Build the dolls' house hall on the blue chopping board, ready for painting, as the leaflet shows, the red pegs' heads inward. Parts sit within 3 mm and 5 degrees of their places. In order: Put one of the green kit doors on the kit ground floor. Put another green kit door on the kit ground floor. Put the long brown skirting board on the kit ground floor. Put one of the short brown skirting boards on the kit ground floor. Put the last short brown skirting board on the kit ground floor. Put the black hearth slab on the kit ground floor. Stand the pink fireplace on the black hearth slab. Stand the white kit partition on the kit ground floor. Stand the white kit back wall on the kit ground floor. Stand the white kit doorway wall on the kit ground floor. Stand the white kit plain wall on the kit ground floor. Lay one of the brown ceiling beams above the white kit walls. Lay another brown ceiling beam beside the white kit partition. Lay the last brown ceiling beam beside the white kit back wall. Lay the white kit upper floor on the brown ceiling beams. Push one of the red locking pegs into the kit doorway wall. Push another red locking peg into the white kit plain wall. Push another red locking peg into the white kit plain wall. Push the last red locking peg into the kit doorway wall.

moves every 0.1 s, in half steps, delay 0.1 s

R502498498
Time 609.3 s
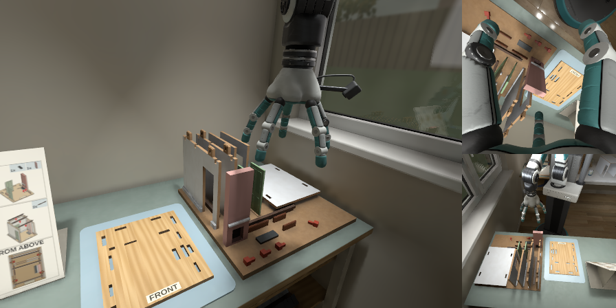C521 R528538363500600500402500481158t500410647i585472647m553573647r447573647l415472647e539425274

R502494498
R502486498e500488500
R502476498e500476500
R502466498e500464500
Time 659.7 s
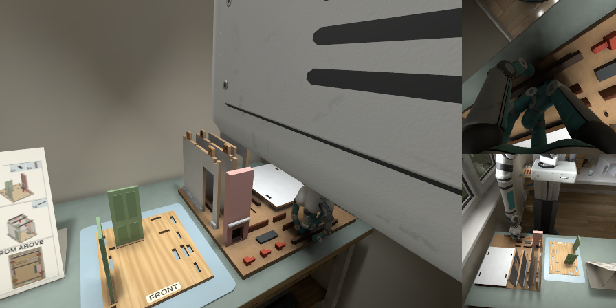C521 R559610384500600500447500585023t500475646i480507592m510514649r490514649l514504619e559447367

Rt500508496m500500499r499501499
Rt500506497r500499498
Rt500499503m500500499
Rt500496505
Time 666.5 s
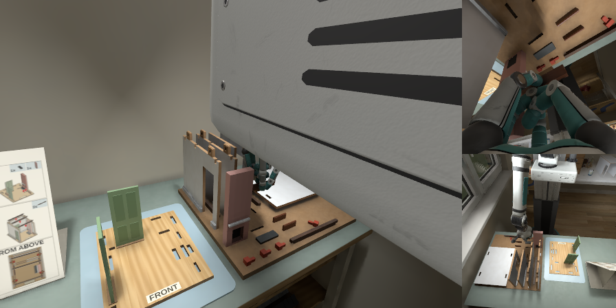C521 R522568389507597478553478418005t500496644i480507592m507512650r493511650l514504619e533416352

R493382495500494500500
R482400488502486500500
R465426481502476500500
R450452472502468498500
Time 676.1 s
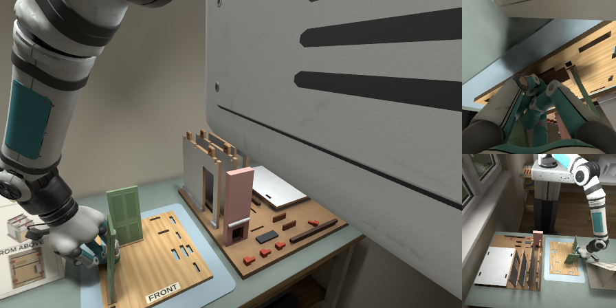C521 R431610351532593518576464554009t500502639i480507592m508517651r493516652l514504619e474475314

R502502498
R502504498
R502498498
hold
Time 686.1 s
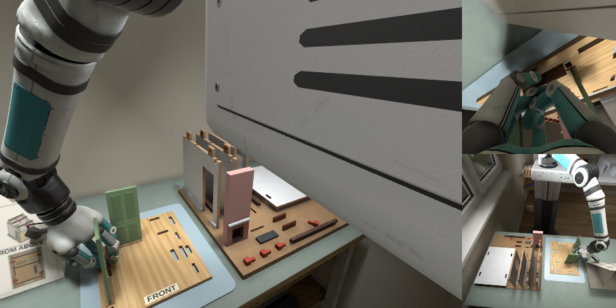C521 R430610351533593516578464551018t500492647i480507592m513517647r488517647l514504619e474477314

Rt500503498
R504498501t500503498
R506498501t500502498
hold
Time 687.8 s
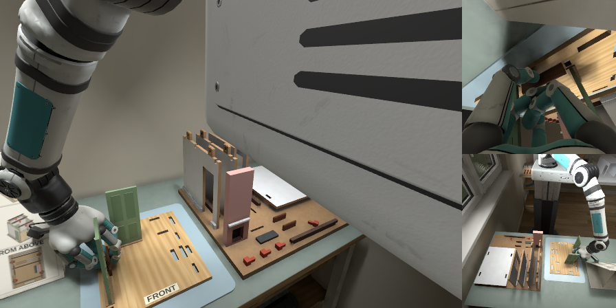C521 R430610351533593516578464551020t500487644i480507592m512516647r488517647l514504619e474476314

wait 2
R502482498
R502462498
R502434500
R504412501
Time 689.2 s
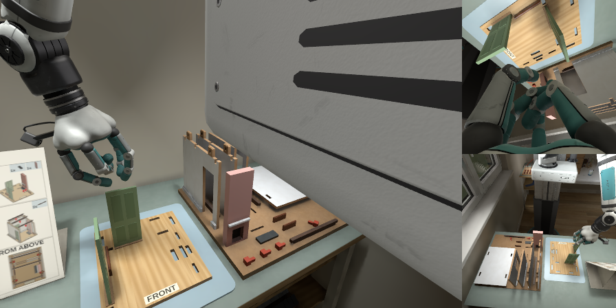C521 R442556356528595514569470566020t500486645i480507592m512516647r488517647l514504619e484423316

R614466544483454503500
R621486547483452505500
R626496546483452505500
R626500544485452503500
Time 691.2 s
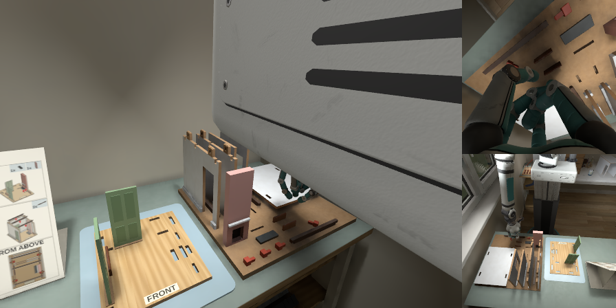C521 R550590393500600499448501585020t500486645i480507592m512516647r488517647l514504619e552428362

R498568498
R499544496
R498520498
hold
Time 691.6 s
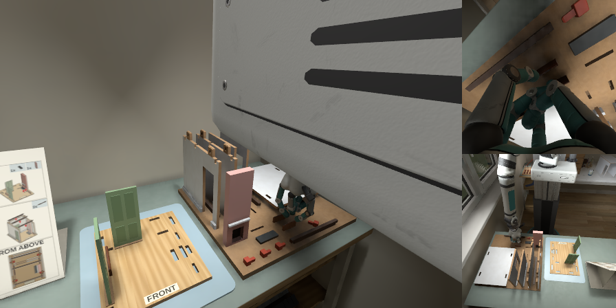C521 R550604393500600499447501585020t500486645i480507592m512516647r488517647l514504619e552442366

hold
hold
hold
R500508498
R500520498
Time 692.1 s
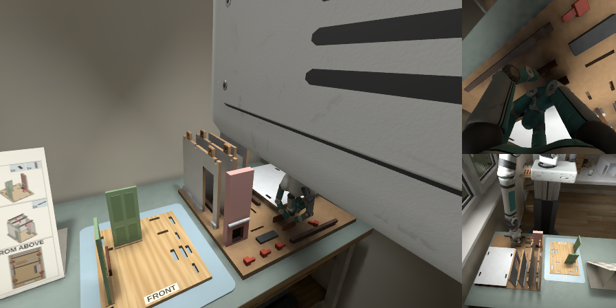C521 R550604393500600500447500585020t500486645i480507592m512516647r488517647l514504619e551443367

R500524498
R500522498
hold
R500502498
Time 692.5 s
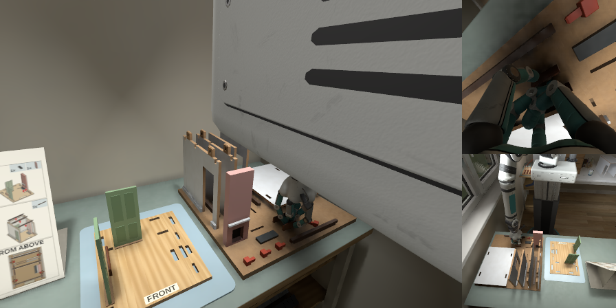C521 R550610393500600499447500585020t500486645i480507592m512516647r488517647l514504619e551448368

hold
hold
Rt500508500m496495500r504495500
hold
Rm496494499r504494499
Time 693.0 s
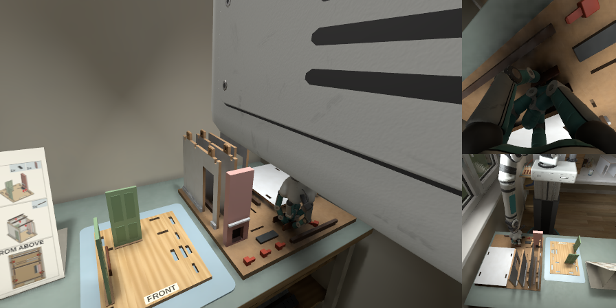C521 R550610393500600500447500585014t500490645i480507592m510514647r490515647l514504619e551448368

Rt500502500m495492497r505492497
Rt500506497m495492497r505492497
Rt500509494m495492497r505492497
Rm494491496r505491496
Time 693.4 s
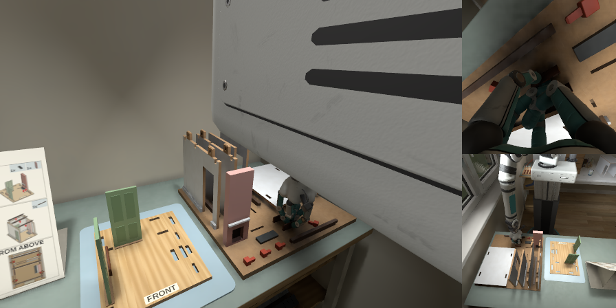C521 R550609393500600500447500585006t500492646i480507592m507510647r493510647l514504619e551448368

Rt500510493m494491495
Rt500511493
Rt500513492
hold
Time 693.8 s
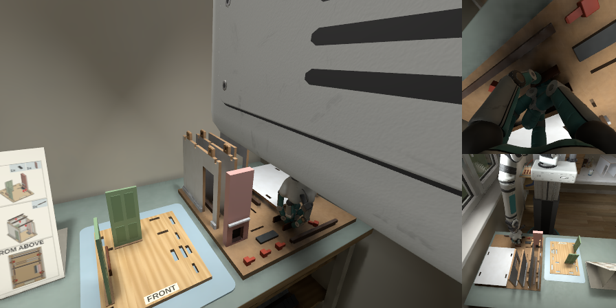C521 R550609393500600500447500585005t500492646i480507592m507509647r493509647l514504619e551448368

hold
R500484498
R500466498
R500444498
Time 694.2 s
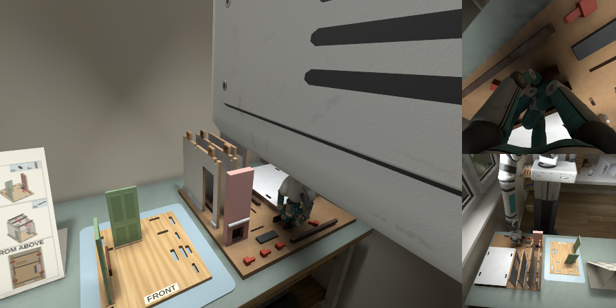C521 R550606393500600500447500585004t500492646i480507592m506509647r493509647l514504619e551445367

R500424498
R500400500
R500382498
R499372494500502500500
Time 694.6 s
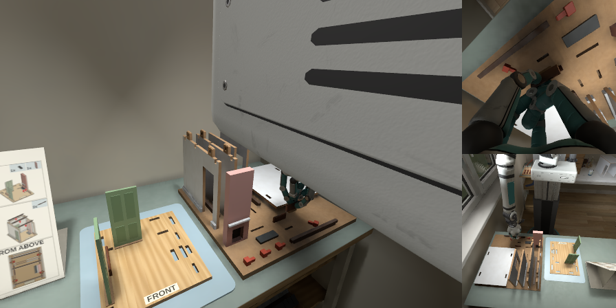C521 R550586393500600500447500585004t500493646i480507592m506509647r493509647l514504619e552426361

R496370489498504500500
R492378478498508500500
R488392467500510500500
R484420456500514498500
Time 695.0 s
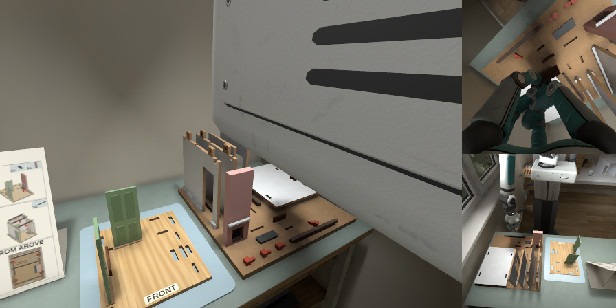C521 R548559389500600500451500587005t500493646i480507592m506510647r493510647l514504619e551404346

R477448447500518498500
R472482434500522498500
R467506425500528498500
R459520425500532498500
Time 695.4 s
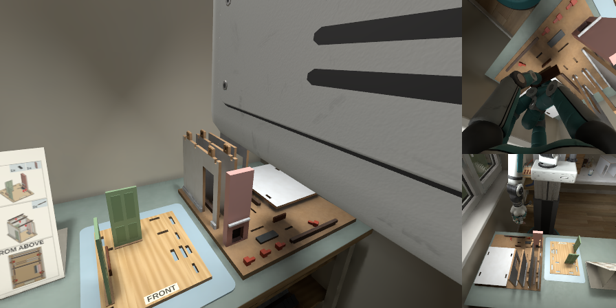C521 R542554375502600501467500594005t500493646i480507592m506510647r493510647l514504619e546396338

R454524430502534498500
R451524436502536498500
R446520449502538500500
R444516463504540501500
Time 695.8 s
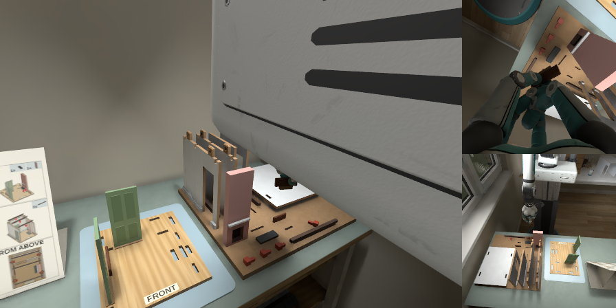C521 R533559363504600502489499599005t500493646i480507592m506510647r493510648l514504619e539397338

R445516467504540499500
R445516469502540498500
R438514474504544499500
R431514479506550499500
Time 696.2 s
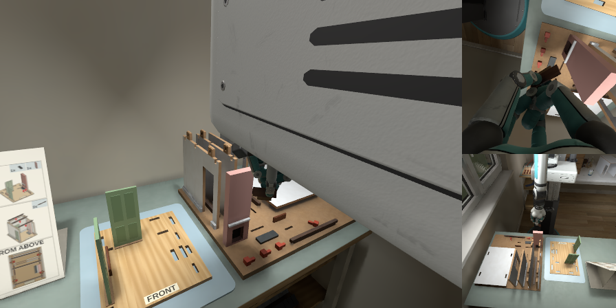C521 R520562357506600503519496598005t500493646i480507592m506510647r493510648l514504619e528400336

R426514480506552499500
R418522483506556499500
R412534483506560499500
R415554486508558501500
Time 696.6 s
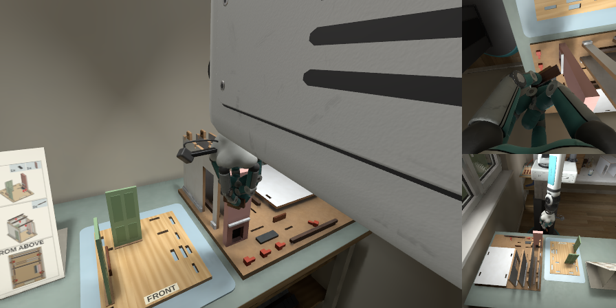C521 R502567352509599505556491583005t500493646i480507592m506510647r493510648l514504619e514404332

R423576490508552501500
R439596491506542501500
R459608492506530501500
R476606496504518501500
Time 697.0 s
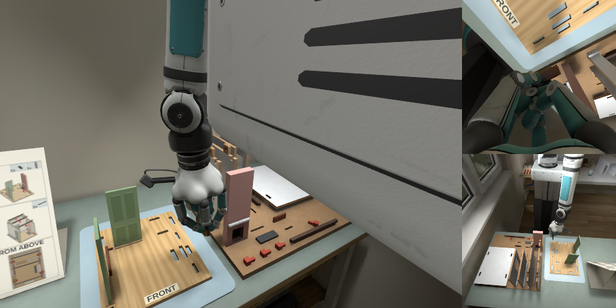C521 R486588350512599507582486556005t500493646i480507592m506510647r493510648l514504619e494426333

R491592496502508502500
R498570500
R502548500
R502528500
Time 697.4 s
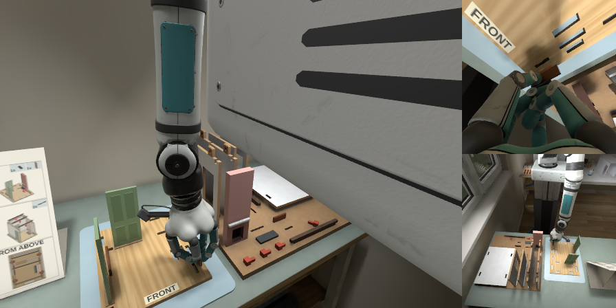C521 R484605350512599507584486552005t500493646i480507592m506510647r493510648l514504619e489442335

hold
R502500498
R502498498
hold
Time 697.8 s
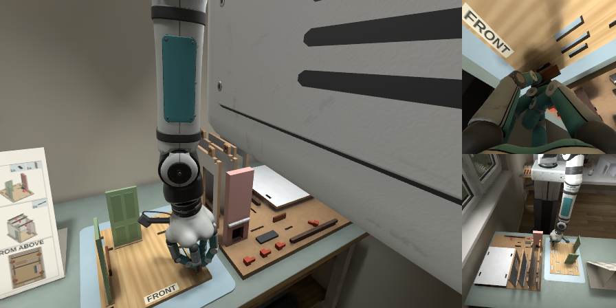C521 R484606350512599507584486553005t500493646i480507592m506510647r493510648l514504619e488443336

R502500498
R502502498
R500504498
hold
R502502498
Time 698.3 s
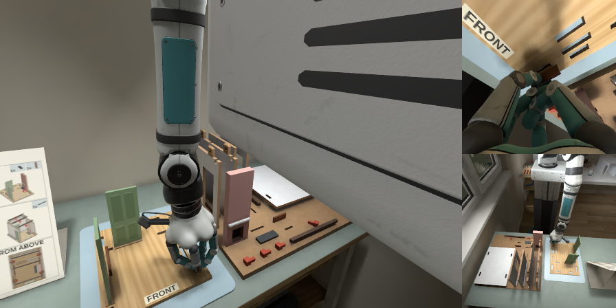C521 R484607350512599507584486553005t500493646i480507592m506510647r493510648l514504619e488444336

R502502500
R502504500
R504504499
R504504499
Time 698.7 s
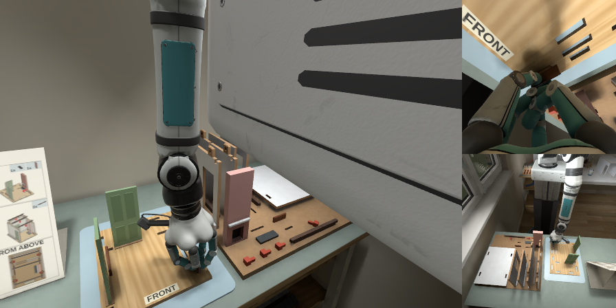C521 R483608350512599507584486553005t500493646i480507592m506510647r493510648l514504619e488445336

R502504498
R502504498
R504506499
hold
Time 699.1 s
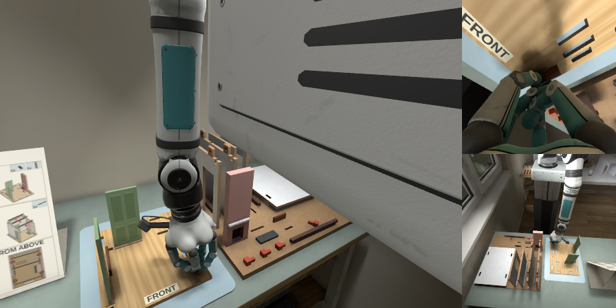C521 R484609350512599507584486553005t500493645i480507592m506510647r493510648l514504619e488446336

hold
Rt500504497
Rt500505496
hold
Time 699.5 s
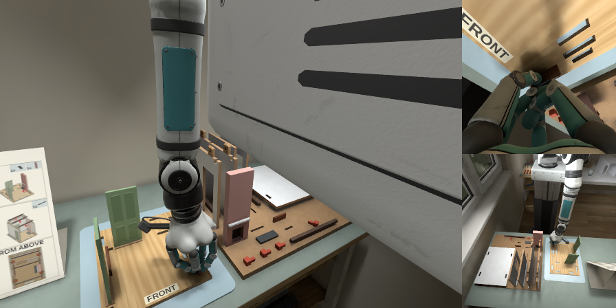C521 R484610350512599507584486553005t500493646i480507592m506510647r493510647l514504619e488447336

Rt500508494
Rt500511493
Rt500514491
Rt500489502m504505500r496505500
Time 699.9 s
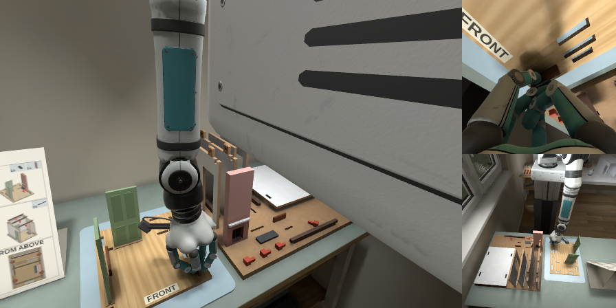C521 R484610350512599507584486553004t500492645i480507592m506509647r493509647l514504619e488447336

R502498498
Rt500488502m504505500r496505500
Rt500492501m503505500r497505500
Rt500501498m501502500r499502500
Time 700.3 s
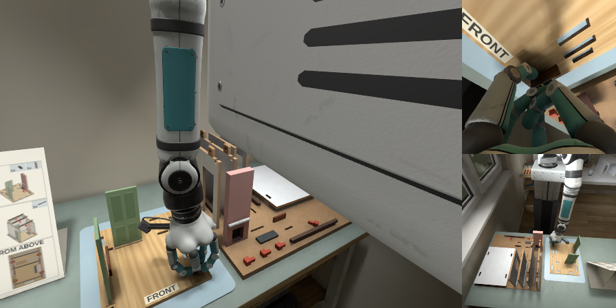C521 R484610350512599507584486553018t500481647i480507592m510513647r490513647l514504619e488447336

Rt500506497
Rt500508496
Rt500506497
Rt500504497
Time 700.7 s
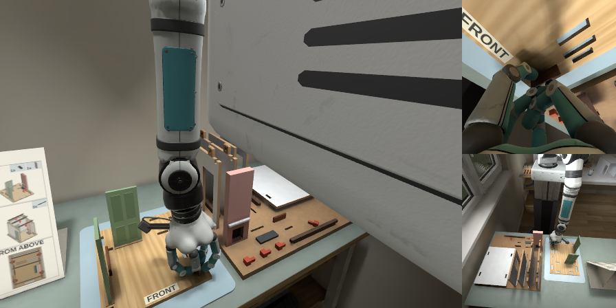C521 R484610350512599507584486553019t500485644i480507592m511515647r489515647l514504619e488447336

Rt500503497
hold
Rt500502497
Rt500502497
R502492498t500502498
R502478498t500502498
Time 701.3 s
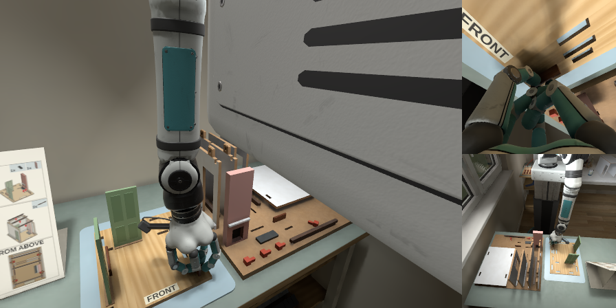C521 R484610350512599507584486553015t500491638i480507592m511515647r489515647l514504619e488447336

R502458498t500501499
R504432501
R506408501500502500500
R510386502500504500500
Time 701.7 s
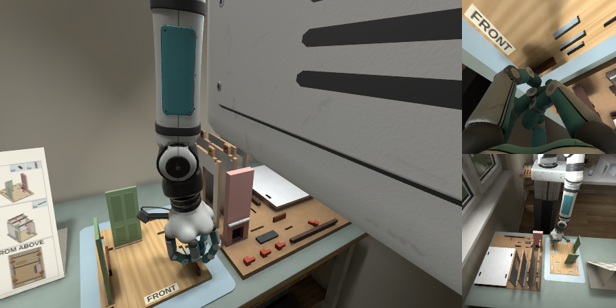C521 R484598350512599507584486552014t500492637i480507592m511515647r489515647l514504619e491433334

R519376506500508500500
R534376513502514502500
R547388519502522502500
R564410526502528502500
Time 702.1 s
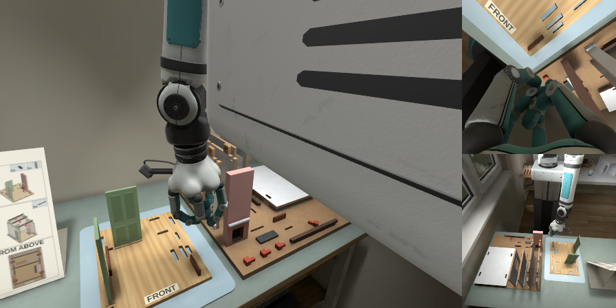C521 R487575351511599507587487547014t500492637i480507592m511515647r489515647l514504619e500414330

R579436533501536504500t500500501
R595460544501546506500
R606474554501556506500
R607480567501564506500t500499501
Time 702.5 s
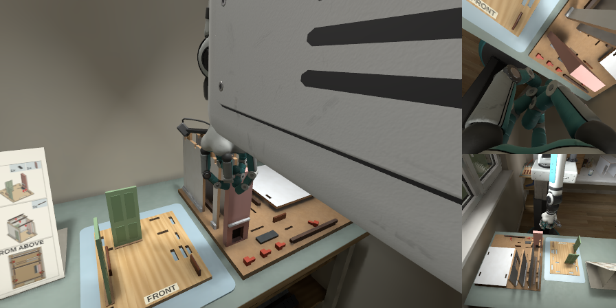C521 R503560359509599505597490522014t500492638i480507592m511515647r489515647l514504619e517401331

R602482576503570507500
R594482587503574507500t500499501
R583484589501576506500
R569492586501572506500
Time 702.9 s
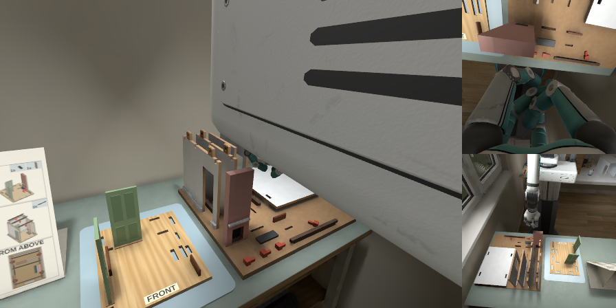C521 R525557375505600503595496470015t500491639i480507592m511515647r489515647l514504619e534399338

R557508578499564504500t500499501
R547536566500554502500
R537566554500544502500t500499502
R529596540500534502500
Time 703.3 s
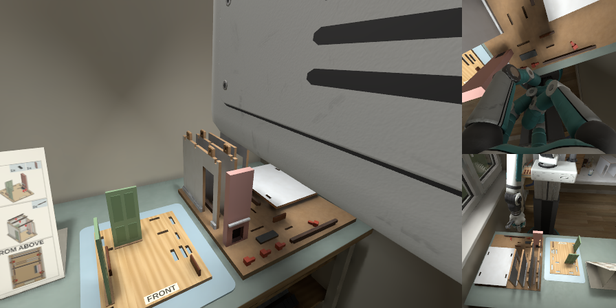C521 R539561394501600500567499426015t500490640i480507592m511515647r489515647l514504619e545410351

R521616528500524502500t500499502
R513624517502516500500t500500501
R509620508502510500500t500502498
R504606503t500501498
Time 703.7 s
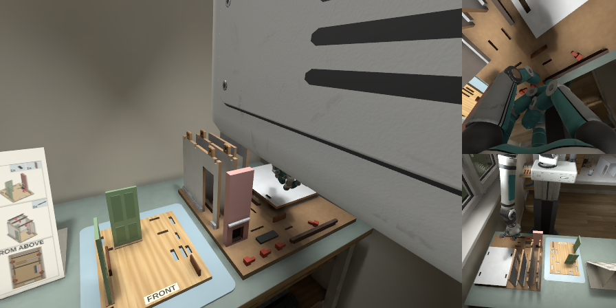C521 R542583400500600499554499416016t500489642i480507592m511515647r489515647l514504619e547427361

R500586498
R498560498t500500498
R500534498t500501498
R500514498t500501498
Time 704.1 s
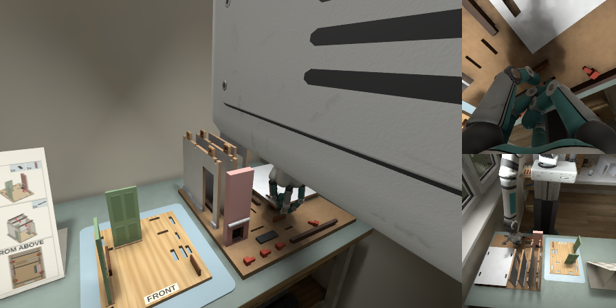C521 R543603400500600499553499415015t500491640i480507592m511515647r489515647l514504619e546444367

Rt500501499
hold
hold
Rt500490502
hold
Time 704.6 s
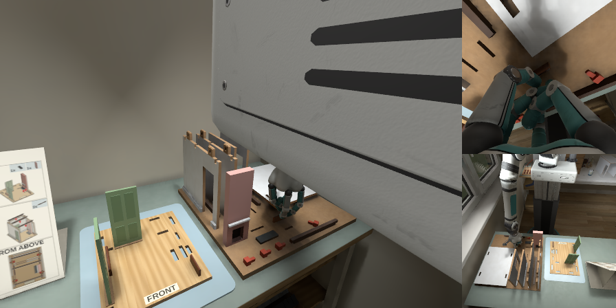C521 R543605400500600499553499415014t500492638i480507592m511515647r489515647l514504619e546446367

Rt500493500
Rt500500498
hold
hold
hold
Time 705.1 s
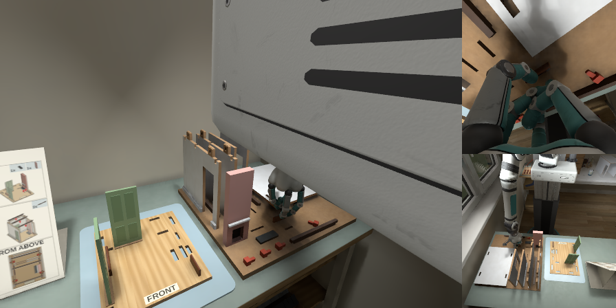C521 R543605400500600499553499415019t500484637i480507592m511515647r489515647l514504619e546446367

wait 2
R500508500t500499501
R498518500
R498524498t500499501
R498520500t500499501
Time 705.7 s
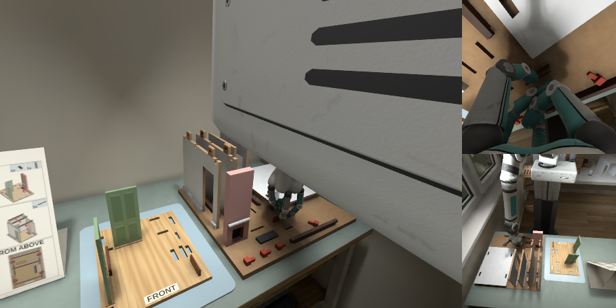C521 R542607401500600499553499415020t500484638i480507592m511515647r489515647l514504619e546448367

R500512498t500499501
Rt500499501
Rt500499502
hold
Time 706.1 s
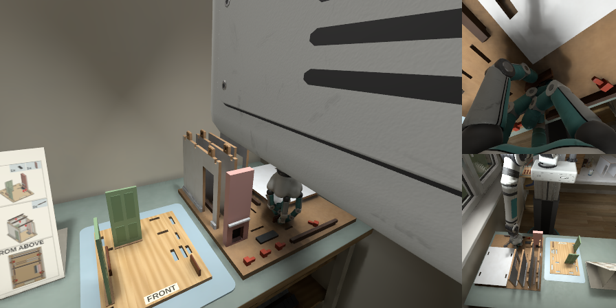C521 R542610401500600499553499415020t500483639i480507592m511515647r489515647l514504619e546451368

Rt500508502m496494499r504495499
Rt500506504r505494499
Rt500508503m495493498r505493498
Rt500511497m494492497r506492497
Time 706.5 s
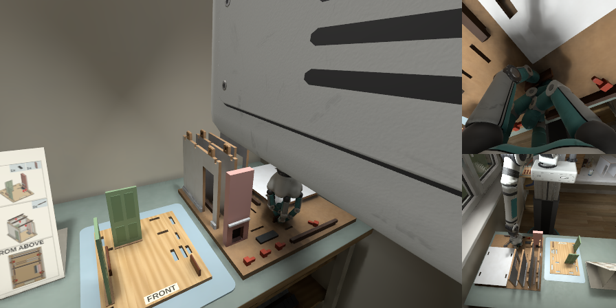C521 R542610401500600499553499415010t500488644i480507592m508511646r492511646l514504619e546451368

Rt500511495m494492496r506492496
Rt500514492m493491495r507491495
Rt500516491m493491494r507491494
Rt500517490
